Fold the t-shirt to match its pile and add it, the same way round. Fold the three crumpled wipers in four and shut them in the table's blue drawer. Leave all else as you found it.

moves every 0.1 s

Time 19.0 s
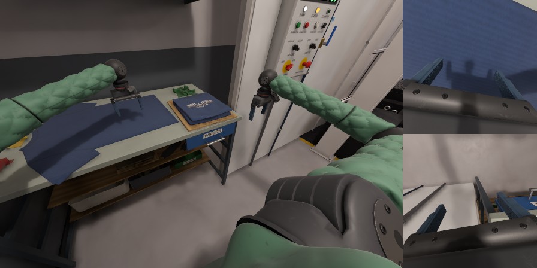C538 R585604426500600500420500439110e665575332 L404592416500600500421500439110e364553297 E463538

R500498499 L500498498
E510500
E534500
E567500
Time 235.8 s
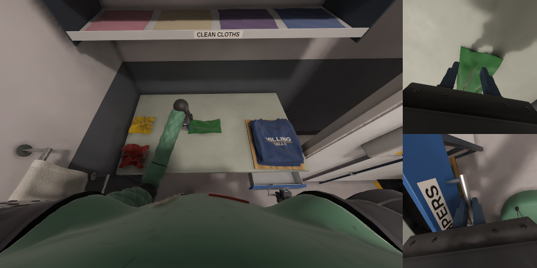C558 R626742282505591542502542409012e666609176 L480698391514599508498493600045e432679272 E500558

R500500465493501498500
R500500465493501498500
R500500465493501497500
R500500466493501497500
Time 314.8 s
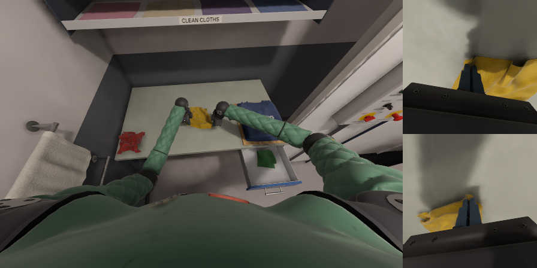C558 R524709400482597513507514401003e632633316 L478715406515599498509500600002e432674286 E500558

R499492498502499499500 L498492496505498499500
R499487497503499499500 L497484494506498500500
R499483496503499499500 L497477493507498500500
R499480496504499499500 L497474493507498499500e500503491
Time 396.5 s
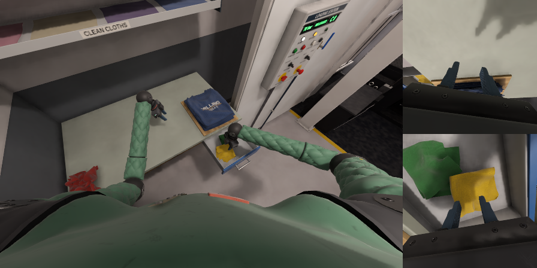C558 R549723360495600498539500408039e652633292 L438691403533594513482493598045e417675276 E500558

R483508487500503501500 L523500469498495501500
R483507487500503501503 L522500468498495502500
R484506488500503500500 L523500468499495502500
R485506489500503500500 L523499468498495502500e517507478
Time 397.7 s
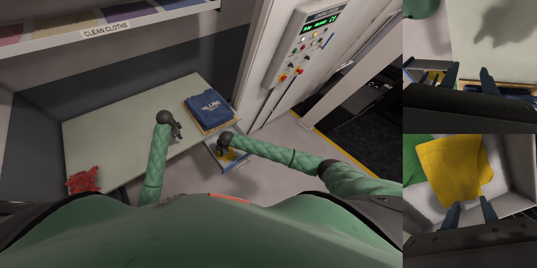C558 R536731351494600498529500404042e644643290 L468692366523597511462498592045e436684244 E500558

L516499478498496502500
L514499480498496502500
L512499483498496501500
L509500485499497501500
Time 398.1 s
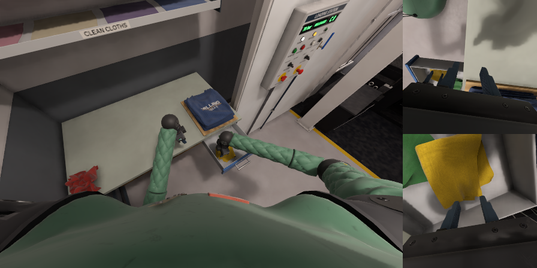C558 R536731351494600498529500404042e644643290 L473692358520598510456500590045e441684237 E500558

L506500490499498501500
L503499493499498500500
L501499497
L500499498500499500500
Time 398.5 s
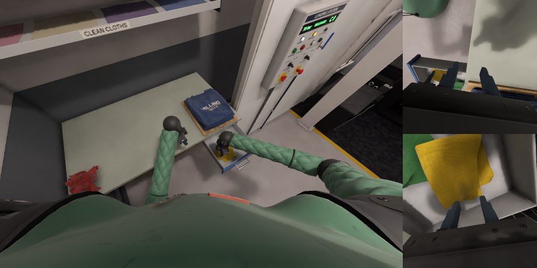C558 R536731352494600498530500404042e644643290 L475692356519598510454500589045e443684235 E500558

hold
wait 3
L498499499
L497500499
L497500499
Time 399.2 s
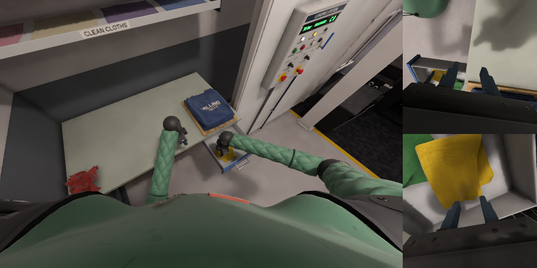C558 R536731352494600498530500404042e644643290 L475692356519598510454500589045e442684235 E500558

L498499499
hold
hold
R500503500
R500508500
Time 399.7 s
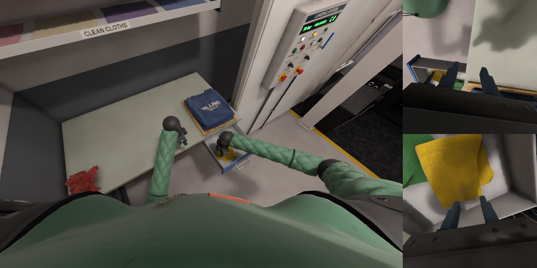C558 R536731352494600498530500404042e644643290 L474692356519598510454500589045e442684235 E500558

R500513500
R501517500
R501518500
R501515500
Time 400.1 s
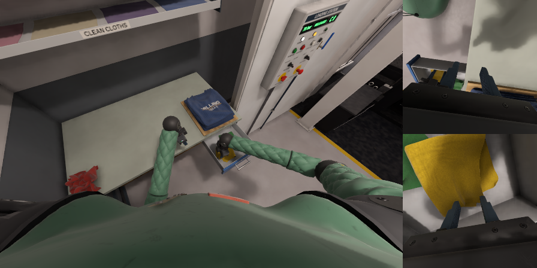C558 R537738352494600498529500404042e642645290 L474692356519598510454500589045e442684235 E500558

R500511499
R499508499
R498505499
R499503500
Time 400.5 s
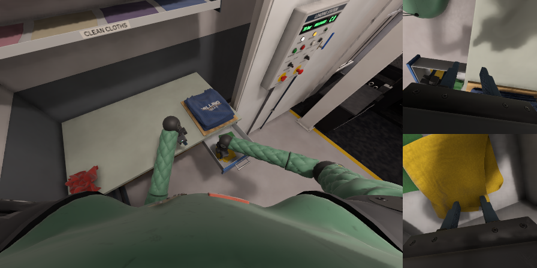C558 R537742352493600498529500404042e641646289 L474692356519598510454500589045e442684235 E500558

R500503499500500500503
R500503499500500500496
hold
hold
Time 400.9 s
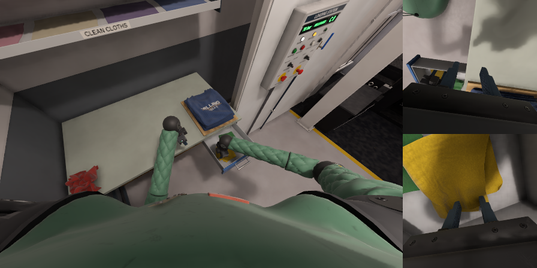C558 R537742353493600499529501404038e641646290 L474692356519598510454500589045e442684235 E500558

R500503498499500500497
R500503498499500500490
hold
R500503498499500499508
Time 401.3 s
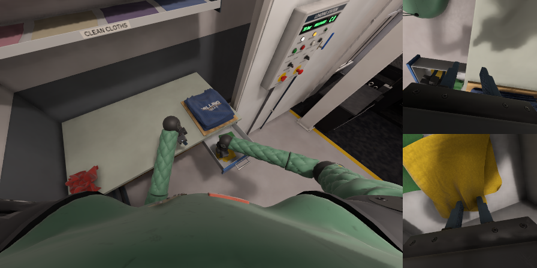C558 R537742353493600499529501404029e641646289 L474692356519598510454500589045e442684235 E500558

hold
hold
R500503499500500500500
R500503499500500500494
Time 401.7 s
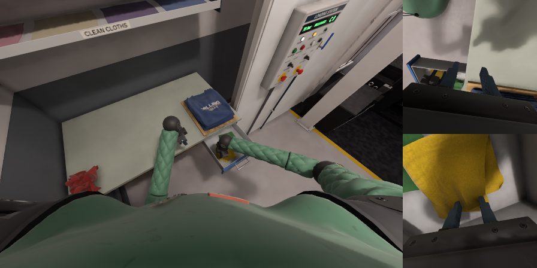C558 R537742353493600499530501404037e641646290 L474692356519598510454500589045e442684235 E500558

hold
hold
hold
R500503498499500500494
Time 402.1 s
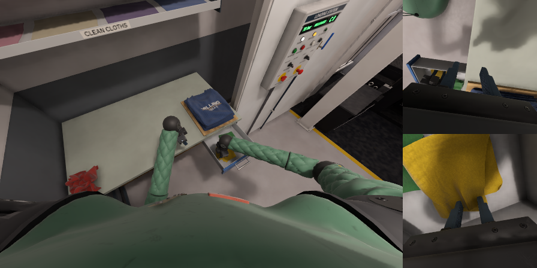C558 R537742353493600499530501404026e641646290 L474692356519598510454500589045e442684235 E500558

hold
R501503498500500500492
hold
R500503498499500499493
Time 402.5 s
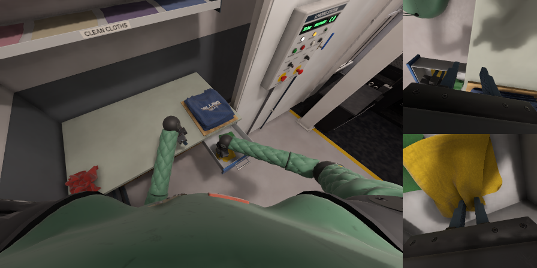C558 R537742353493600499530501404014e641646289 L474692356519598510454500589045e442684235 E500558

R500503498
R500503498499500500493
R500503498500500500493
hold
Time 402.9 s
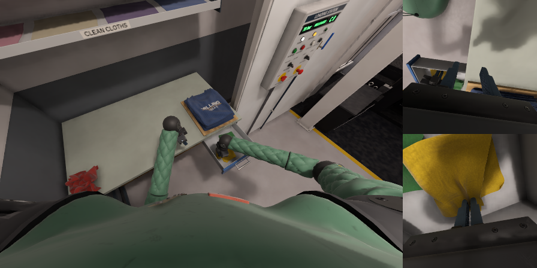C558 R537742353493600498530500405006e641646290 L474692356519598510454500589045e442684235 E500558

hold
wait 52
R500499499499505500500
R501493499499510500500
R501486500500514500500
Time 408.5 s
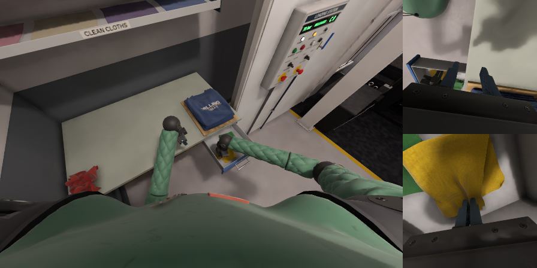C558 R537741352493600498523500403003e641646289 L474692356519598510454500589045e442684235 E500558

R502480501501516500495
R502478501500516500500
R502479502500517500500
R503483503500518500500
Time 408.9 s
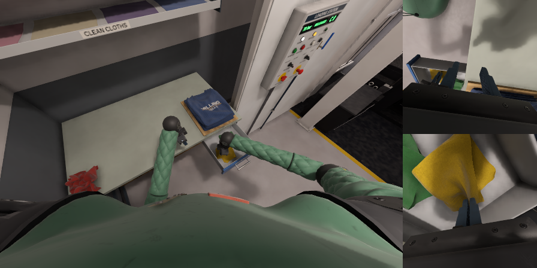C558 R538734353493600500503500400003e643646285 L474692356519598510454500589045e442684235 E500558

R504487503500518499500
R506488504500518499500
R507488505500518499500
R508488506500518499500
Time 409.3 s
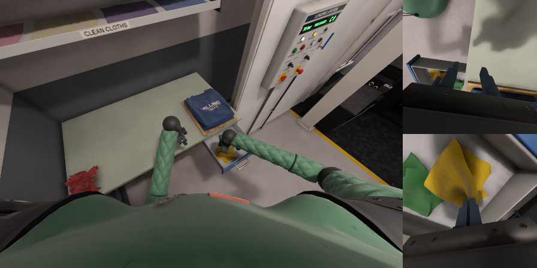C558 R541728355494600502474500404003e644647282 L474692356519598510454500589045e442684235 E500558

R509490506500519499500
R510491506500519499500
R511492506500519498500
R511493507499519498500
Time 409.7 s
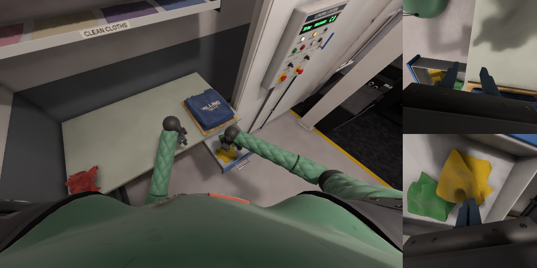C558 R545724358496600503449500414003e644648280 L474692356519598510454500589045e442684235 E500558

R510495506499519499500
R511497506500519499500
R511498505500519499500
R512497506500519499500
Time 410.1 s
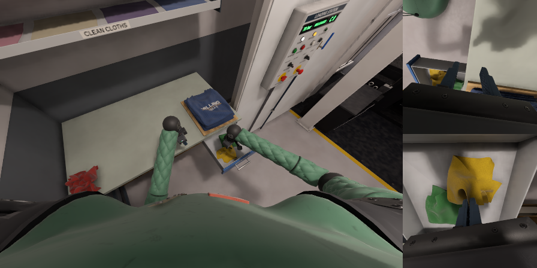C558 R549723361498600502429500429003e644649277 L474692356519598510454500589045e442684235 E500558

R513498505499518499500
R515498505499518499500
R515498506500519499500
R515498505500519500500e500501496
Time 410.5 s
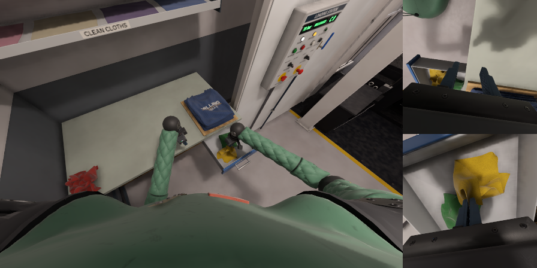C558 R556723364500600501411500454003e643651274 L474692356519598510454500589045e442684235 E500558

R515499504499519500500
R515498504499518499500
R514499503499518499500
R514499503499519499500
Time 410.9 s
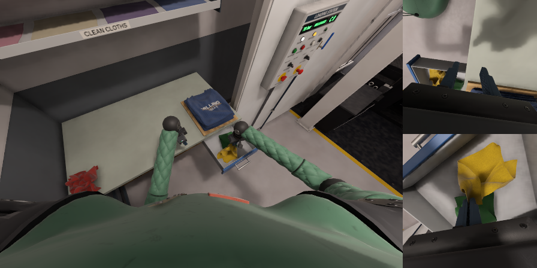C558 R562723366500600500402500479003e644651271 L474692356519598510454500589045e442684235 E500558

R514500502499519500500
R514500502499519500500
R515501502499519500500
R515503501499518500500
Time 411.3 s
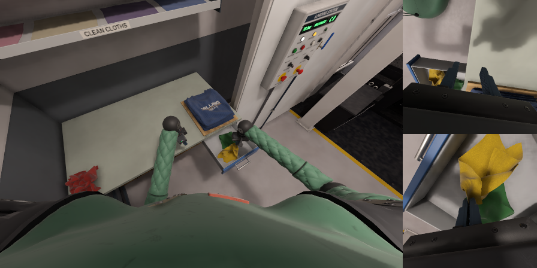C558 R569724367500600498400500506003e643653267 L474692356519598510454500589045e442684235 E500558

R515503501499519500500
R514503501499519500500
R513503500499519500500
R513503500499518500500
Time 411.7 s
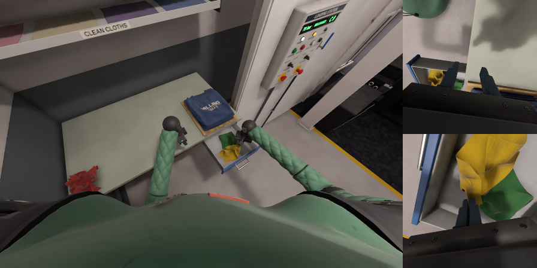C558 R575726368498600496406500533003e642655263 L474692356519598510454500589045e442684235 E500558

R511502500499518500500
R509503500499519500500
R509503500499520501500
R509503500499519501500
